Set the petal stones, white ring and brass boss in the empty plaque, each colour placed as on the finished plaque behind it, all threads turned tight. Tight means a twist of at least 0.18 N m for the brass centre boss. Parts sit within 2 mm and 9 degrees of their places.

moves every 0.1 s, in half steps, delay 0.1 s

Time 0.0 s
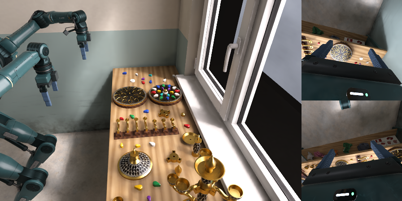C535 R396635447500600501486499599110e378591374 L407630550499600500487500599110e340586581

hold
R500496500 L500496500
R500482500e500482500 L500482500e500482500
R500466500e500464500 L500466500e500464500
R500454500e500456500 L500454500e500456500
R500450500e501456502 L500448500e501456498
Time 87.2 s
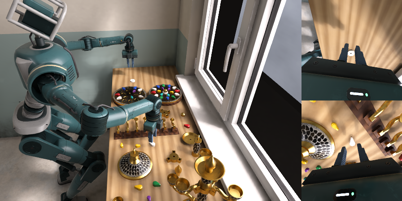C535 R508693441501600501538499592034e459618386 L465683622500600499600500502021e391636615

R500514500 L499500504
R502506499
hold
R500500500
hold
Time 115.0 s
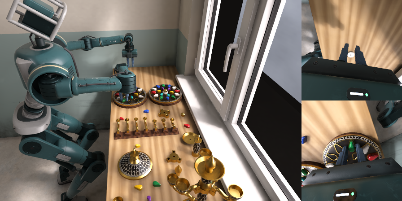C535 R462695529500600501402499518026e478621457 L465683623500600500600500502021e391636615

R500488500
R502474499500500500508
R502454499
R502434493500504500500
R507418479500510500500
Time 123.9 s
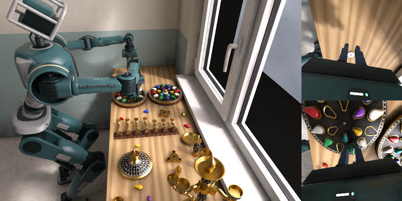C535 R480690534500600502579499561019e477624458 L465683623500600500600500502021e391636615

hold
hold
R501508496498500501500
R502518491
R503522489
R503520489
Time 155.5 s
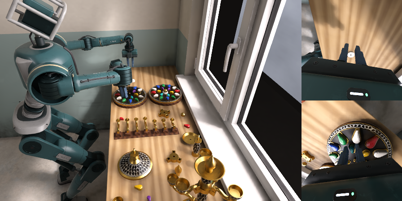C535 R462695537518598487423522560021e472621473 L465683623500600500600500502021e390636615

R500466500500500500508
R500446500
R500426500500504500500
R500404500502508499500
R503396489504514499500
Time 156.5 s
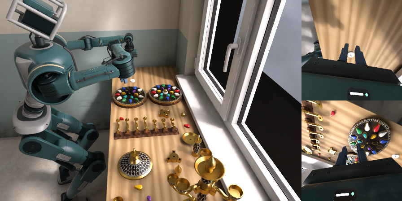C535 R466660519519598491443518580029e478603448 L465683623500600500600500502021e391636615

R530502377511540495500
R528502378509538495500
R528502378510538497500
R530504377512540497500
R529504375512540497500e444514360
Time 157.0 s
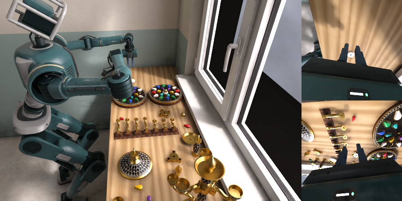C535 R475660486520598495477510597029e474606410 L465683623500600500600500502021e390636615

R528502378512540497500
R528500380512540499500
R528500378510538499500
R528500378510538497500
R528502380512538497500
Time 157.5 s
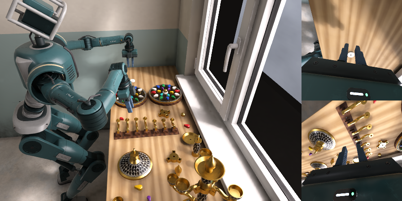C535 R483660452521598499514498599029e449612377 L465683623500600500600500502021e390636615

R530502377512540499500
R530500377512540499500
R528500380512538499500
R528500378513540501500e421522477
R528500378513540501500e434520481
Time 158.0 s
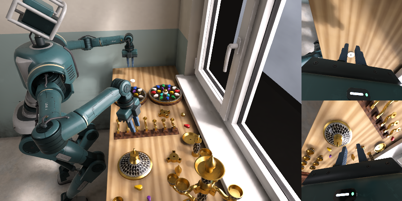C535 R491660419523597503549486586029e423618364 L465683623500600500600500502021e390636615

R528500380512538499500e449516489
R528500380513538501500e460512493
R529500382513538501500e476508496
R528516388513538501500e489506499
R529542396513538501500
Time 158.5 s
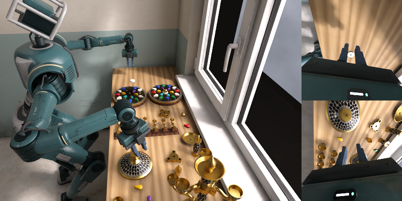C535 R499661385524597507577477560029e414621363 L465683623500600500600500502021e390636615

R525574420511534501500
R517604456506528500500
R513612480504520501500
R509602489504512501500
R509576493e520504505
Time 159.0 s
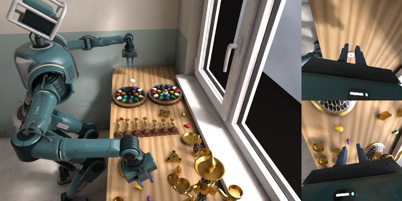C535 R504685370525596509590474536029e417620363 L465683623500600500600500502021e390636615

R505554496499502498500
R504534499
R499520498
R500508500
hold
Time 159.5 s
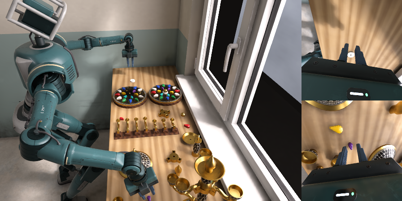C535 R505696369525596509590473534029e419620363 L465683623500600500600500502021e390636615

R500502500
hold
hold
hold
R502508499501506502500
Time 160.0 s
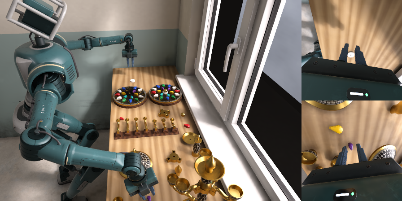C535 R505696369526596509590473534029e419620363 L465683623500600500600500502021e390636615

R502516499501510502500
R502518499500510500500
R500516500
R500512500
R500508500
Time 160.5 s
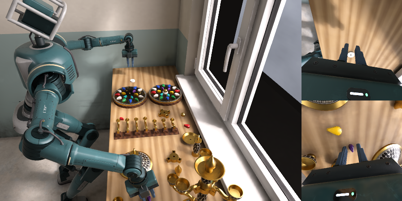C535 R506700368526596508592473528029e421620364 L465683623500600500600500502021e390636615

R500504500
hold
hold
R501500502500500500479
hold
hold
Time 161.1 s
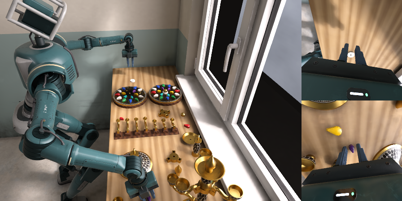C535 R506701369526596508592473528020e421620364 L465683623500600500600500502021e390636615

hold
hold
hold
R499490498
R499478498
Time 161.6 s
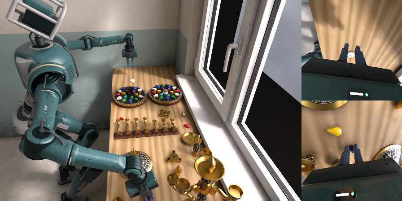C535 R506701369525596508592473528014e421620364 L465683623500600500600500502021e390636615

R500456500
R500436500
R499416504e478506496
R499402511e482508497
R492414544e487502498
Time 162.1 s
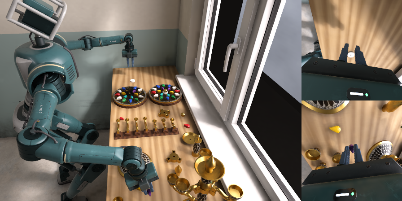C535 R505684369526596508592473528014e416621363 L465683623500600500600500502021e391636615

R481436580e491498498
R476464607501498502500e496500499
R474488620e504500501
R473500624500498500500e518498503
R473502624e526494505
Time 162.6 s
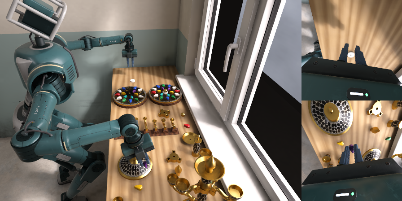C535 R500671394525596508592474529014e416621363 L465683623500600500600500502021e391636615

R473502624502498499500e538492508
R472498622502498501500e549488511
R471500625501498502500e563488517
R472500622500498500500
R474500622502498499500
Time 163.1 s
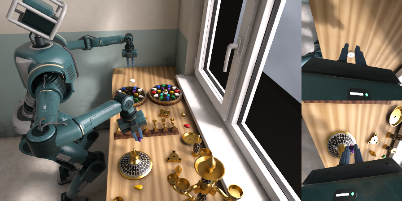C535 R492672428525597508591474531014e431617367 L465683623500600500600500502021e390636615

R473500624
R473498624502498499500
R472498620
R473498624500498500500
R474500622e595476608
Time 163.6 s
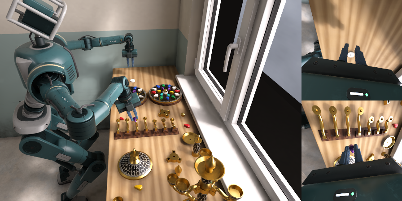C535 R483672462525596509591474532014e459612386 L465683623500600500600500502021e390636615

R474500622502498499500
R472498622
R472498622502498501500
R472498622
R471500625500498500500
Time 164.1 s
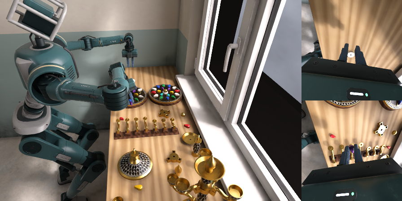C535 R476671496524597510591474534014e477609421 L465683623500600500600500502021e391636615

R472498622e517492632
R472498622502498499500
R473500624502496499500
R473502624
R473500624
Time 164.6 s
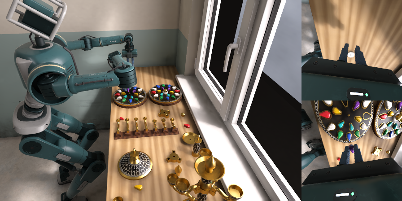C535 R468671530524597510590474535014e478609457 L465683623500600500600500502021e391636615

R472500620502498499500
R475508615
R487536587502498499500
R499564554
R507570519
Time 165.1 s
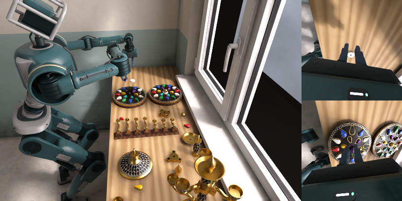C535 R461677559523597510590475536014e467615482 L465683623500600500600500502021e391636615

R512560497
R509540489
R506526492
R503514495
R503506497
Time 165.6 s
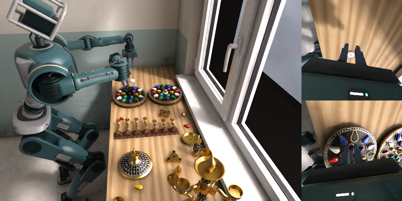C535 R463689559524597511590474536014e468620481 L465683623500600500600500502021e391636615

R502502499
hold
hold
hold
R501506498500498500500
R504514493
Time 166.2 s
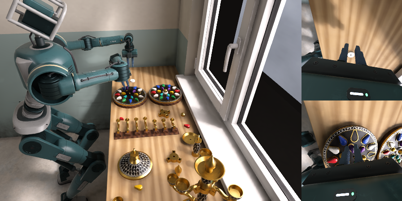C535 R463690559523597511589474537014e468621481 L465683623500600500600500502021e391636615

R506520492
R506520492
R505516495
R501510498
hold
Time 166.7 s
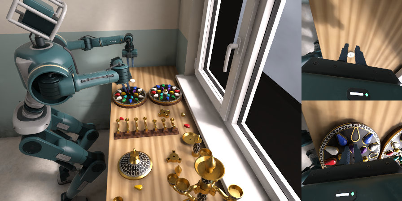C535 R465694557523597511589474537014e469623479 L465683623500600500600500502021e391636615

R500502500
hold
hold
R500502500500500500510 L501500489500500500531
R500500500500500500507 L504500478
R501490498 L510502462500502500500
